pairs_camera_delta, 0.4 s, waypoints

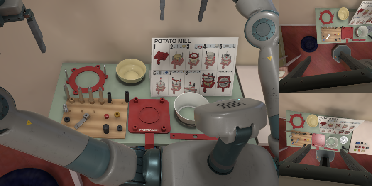R 152 -280 1039, -1 65 76, 100 3 -1, 128. L -359 -127 852, 8 61 79, 99 -13 0, 128. Base. Camera 1131, 1 -65 -76

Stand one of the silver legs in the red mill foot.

R: position x=+0 y=+0 z=+0 | L: position x=-25 y=+91 z=+66 rotation rx=+2.2 ry=+3.3 rz=-18.6 | base forward=+0 left=+0 turn_left=+0.0
